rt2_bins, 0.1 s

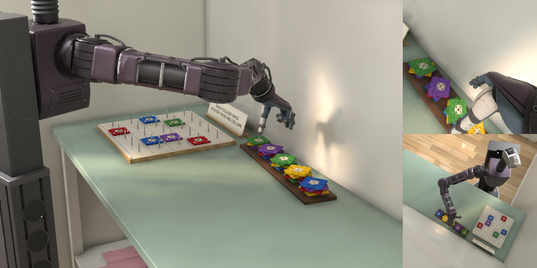R 542 -339 126, 0 0 -100, 97 -23 -1, 81, tips 13 -10 103, 20 89 104, 5 90 105, -8 34 56, -18 32 50. Base. Camera -774 -1384 717, 66 67 -34, 71 -70 -1

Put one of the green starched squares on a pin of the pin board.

0 129 125 128 128 127 136 16 128 128 128 128 128 128 128 128 128 128 128 128 128 128 128 128 128 128
